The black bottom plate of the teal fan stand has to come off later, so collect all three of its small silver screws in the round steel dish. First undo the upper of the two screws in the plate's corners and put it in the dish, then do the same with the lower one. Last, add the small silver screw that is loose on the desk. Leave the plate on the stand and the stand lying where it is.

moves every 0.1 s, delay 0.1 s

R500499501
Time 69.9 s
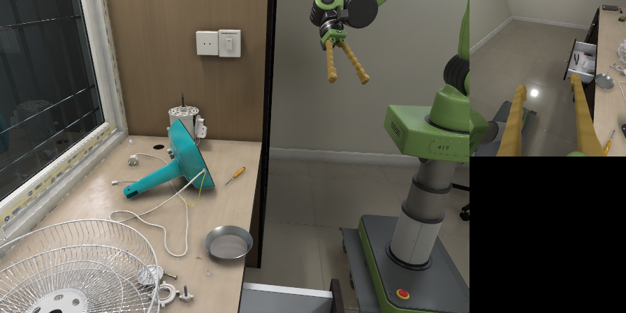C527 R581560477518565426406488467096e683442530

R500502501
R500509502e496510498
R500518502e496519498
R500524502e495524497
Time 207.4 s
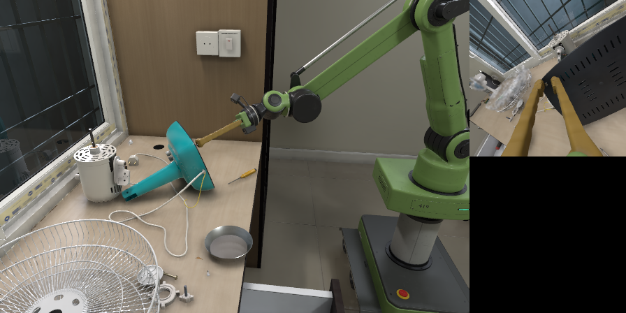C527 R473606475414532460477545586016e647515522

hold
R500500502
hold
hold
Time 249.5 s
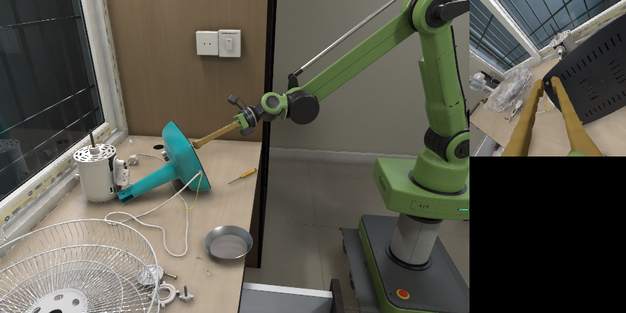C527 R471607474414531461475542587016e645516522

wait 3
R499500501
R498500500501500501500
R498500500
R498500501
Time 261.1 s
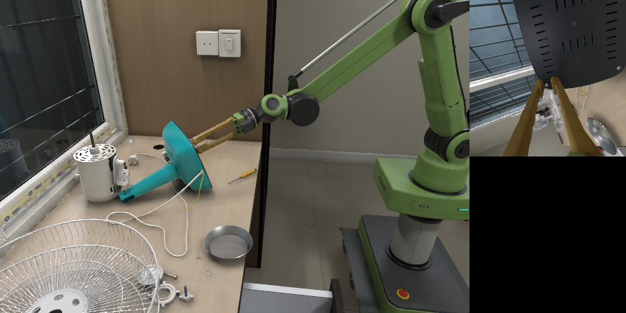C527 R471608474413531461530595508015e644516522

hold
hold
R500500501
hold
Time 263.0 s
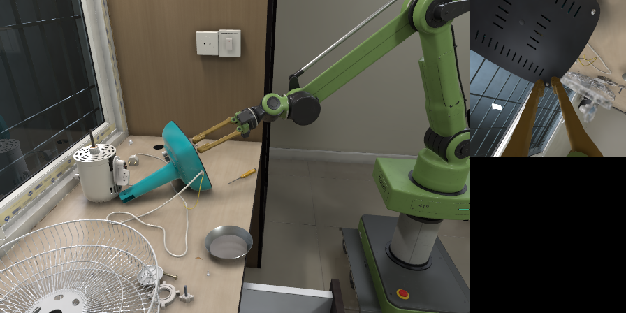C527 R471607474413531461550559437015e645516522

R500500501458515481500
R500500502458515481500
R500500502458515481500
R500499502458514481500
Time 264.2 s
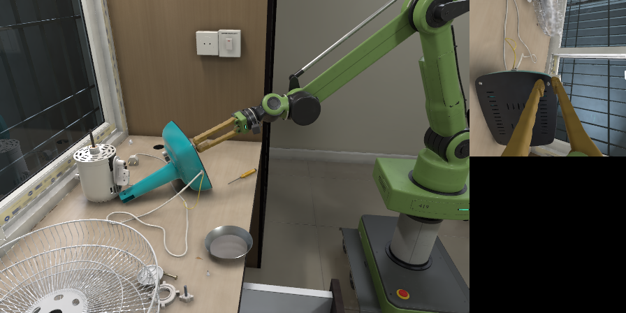C527 R471607474413531461476406477015e645516522

R500500502458515481500
R500500502459515481500
R500499501458515481500
R500499501458515481500
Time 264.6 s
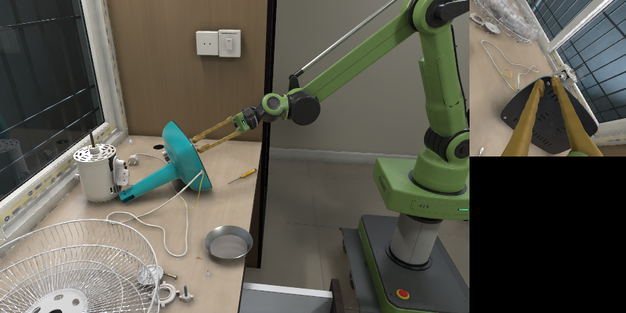C527 R471607474413531461453421540015e645516522

R501500502459515481500
R501500502459515481500
R500499501458515481500
R499499501458515481500
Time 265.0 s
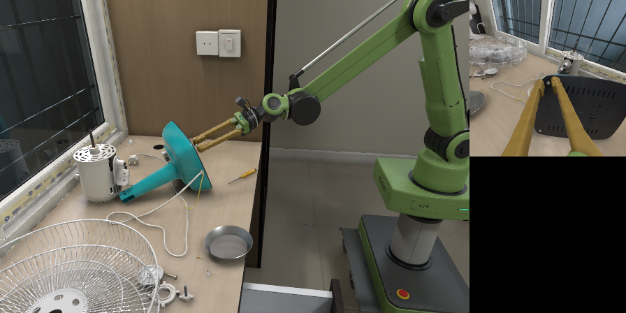C527 R471607474413531461453474584015e645516522

R500499502458515480500
R500500502466512484500
R500500502482506492500
R500500502494502498500
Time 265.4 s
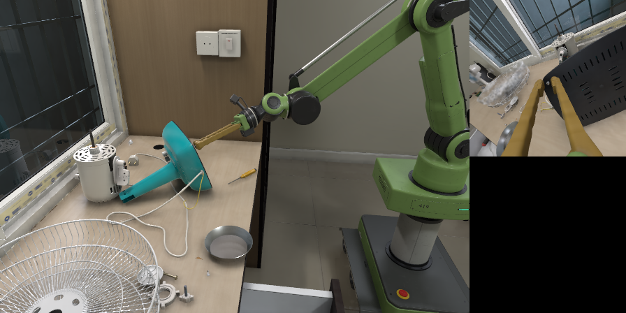C527 R471607474413531461473536589015e645516522

hold
hold
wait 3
R499500501498500498500
R499500501496500498500
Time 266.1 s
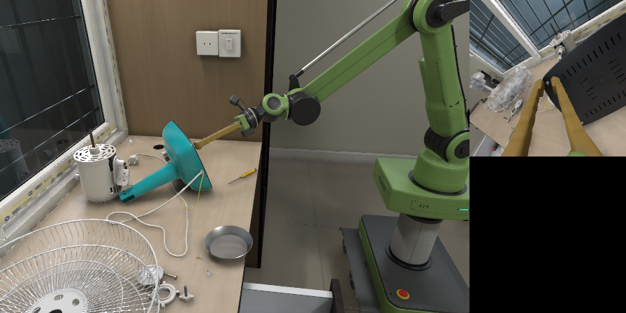C527 R471607474413531461475541588015e645516522

R498499502496499498500
hold
R499500501500500500500
hold
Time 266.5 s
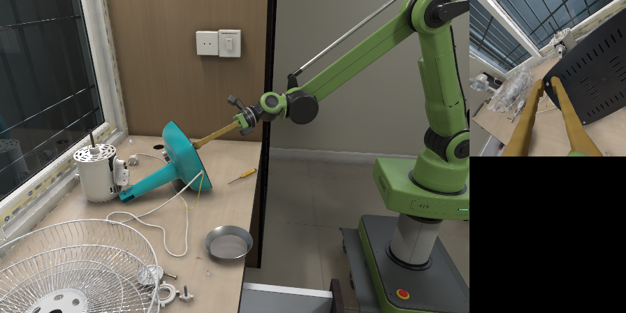C527 R471607474414532459476545586015e644516522

hold
R500499502
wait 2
R500499502
R500499502500500500485
hold
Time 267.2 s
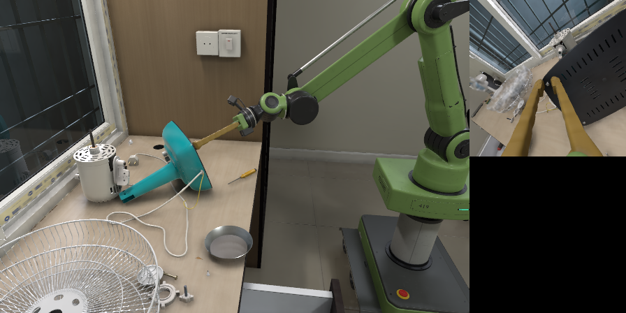C527 R471607474414531459476545586015e644516522

hold
hold
hold
hold
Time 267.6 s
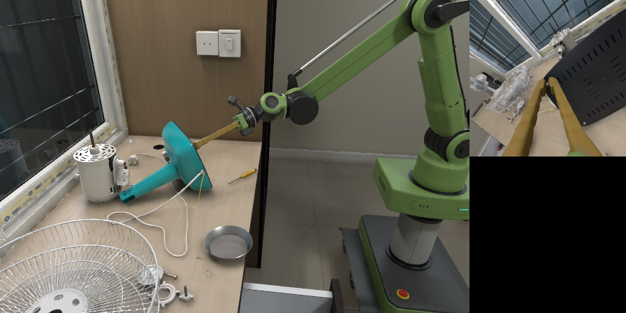C527 R471607474414531460476545586004e644516522

hold
hold
hold
R501499502
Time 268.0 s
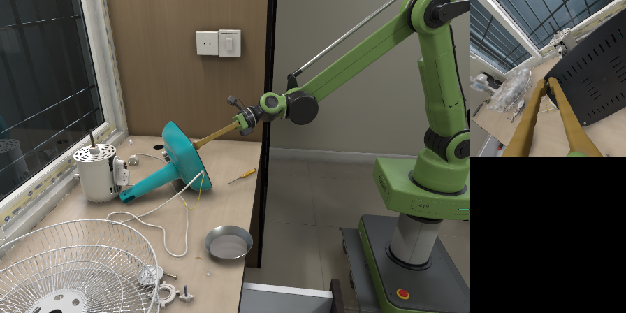C527 R470607474414531459475545586003e644516522

hold
hold
hold
hold
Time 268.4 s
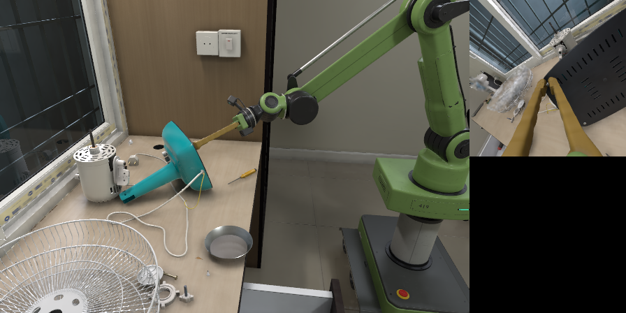C527 R470607474414531459475545586003e644516522

R501499502517494508500
R501499502535488516500
R500499502543485521500
R500499502543485521500
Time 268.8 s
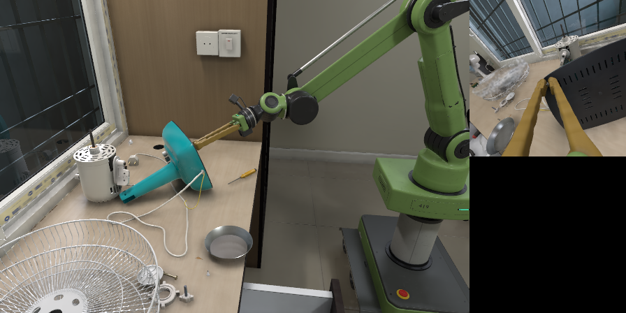C527 R471607474414531459461513591003e644516522

R500499503544485521500
R501499503544485521500
R501499502544485521500
R501499502543484521500
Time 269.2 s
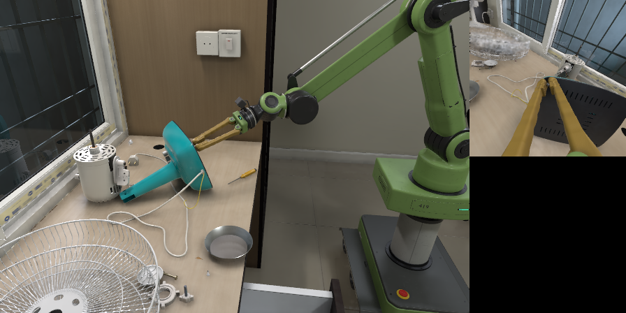C527 R471607474414532459448446567003e644516522

R500499502543484521500
R500499502543484521500
R500499501543485521500
R500499501543484521500
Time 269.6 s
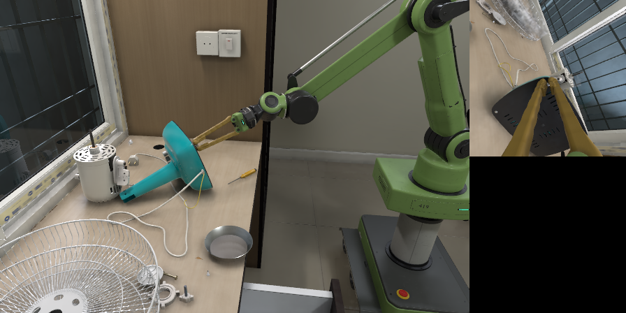C527 R471607474414532459462408508003e644516522

R500498502542485521500
R500499502529489515500
R501499502513495507500
hold
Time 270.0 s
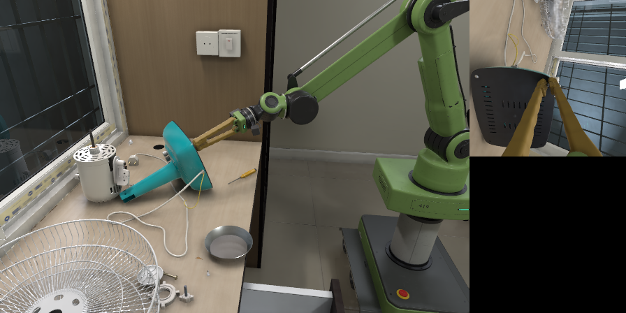C527 R471607474414531459487410458003e644516522

hold
hold
hold
hold
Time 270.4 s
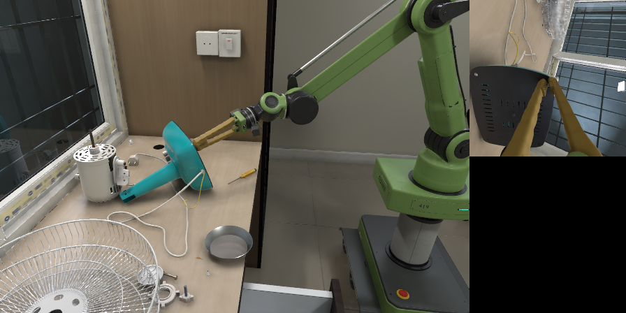C527 R471607474414531459488410457003e644516522

hold
R501498502
hold
hold
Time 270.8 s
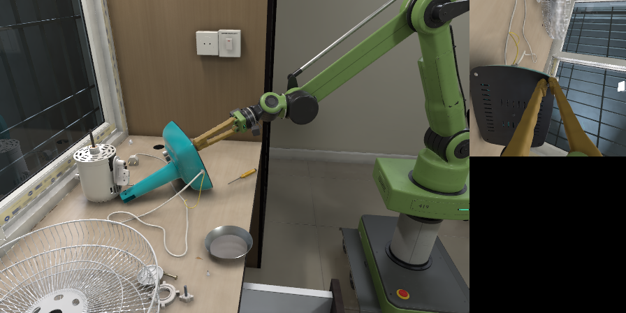C527 R471607474414531459488410457003e644516522

hold
hold
hold
R501499501517494509500
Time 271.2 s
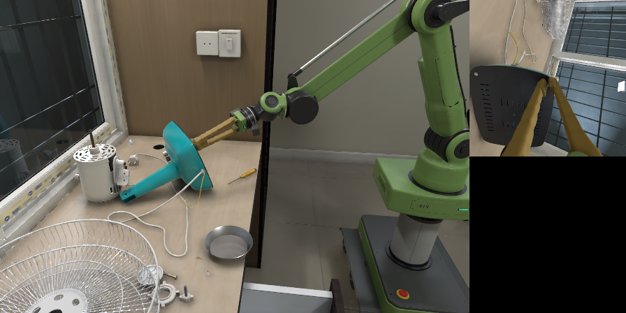C527 R471607474414531459488410457003e644516522

R501499501535488517500
R500499502543485521500
R500499502543485521500
R500499501542485520500
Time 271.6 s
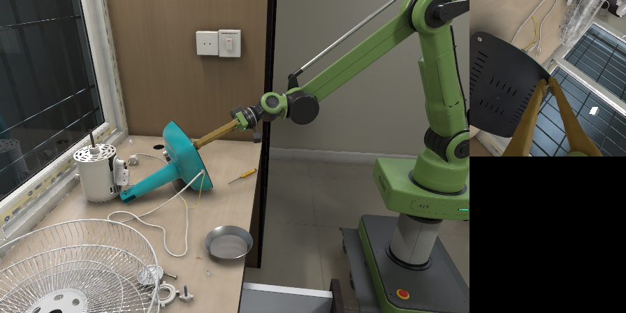C527 R471607474414531459516441421003e645516522

R500499501542485520500
R500499501542484520500
R500499502542484520500
R501499502538486518500
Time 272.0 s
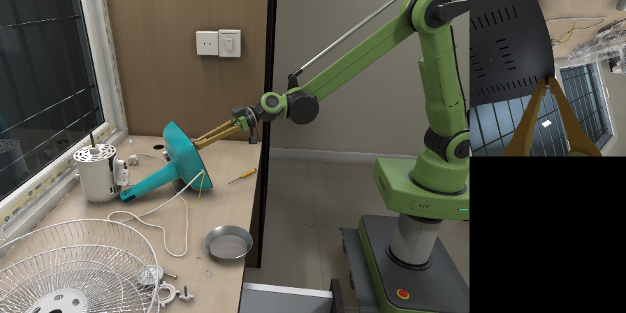C527 R471607474414531459545506411003e645516522

R501499501522492511500
hold
hold
R500500502
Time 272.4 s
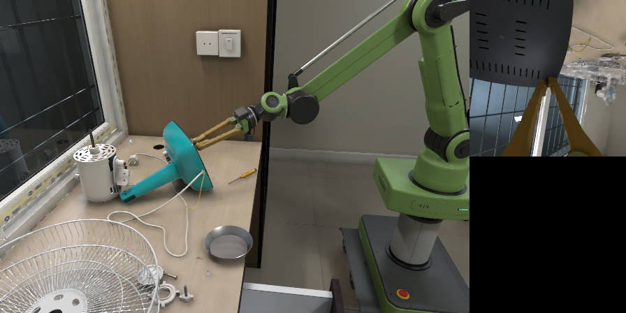C527 R471607474414531459550535421003e645516522

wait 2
R501499502
hold
R502498503
hold
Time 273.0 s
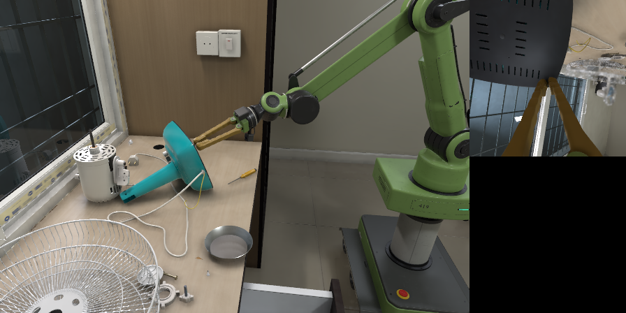C527 R471607474414531459550535421003e645516522

hold
hold
hold
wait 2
R502499502
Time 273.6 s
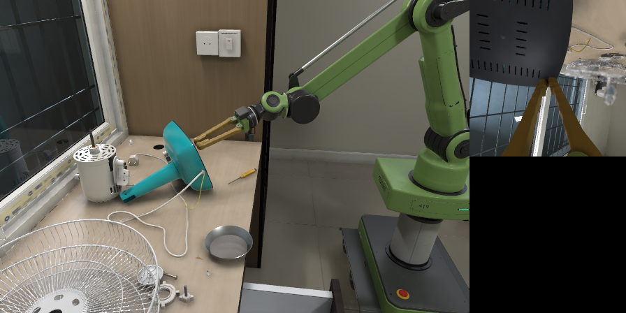C527 R472607474414531459550535421003e645516522

R504498503
R505498504
R504498504
hold
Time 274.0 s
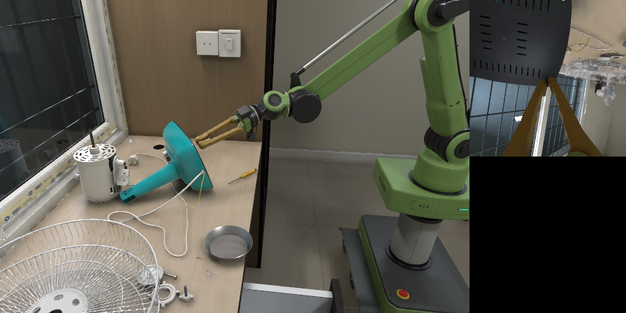C527 R473606475414531459550535421003e647515523

hold
hold
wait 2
R509497505
R518494507500500499500
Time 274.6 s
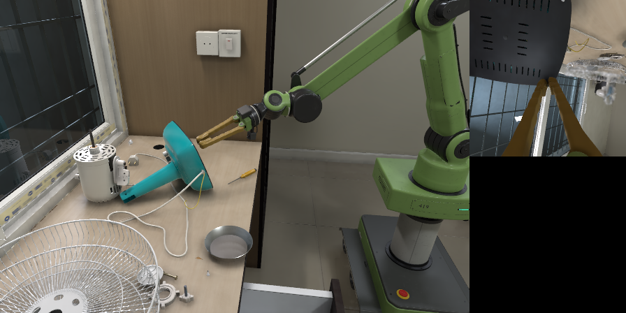C527 R474606475414531459550535421003e647515523

R526490500500498496500
R527491487499496491500
R528492473499495487500
R525495463499494484500
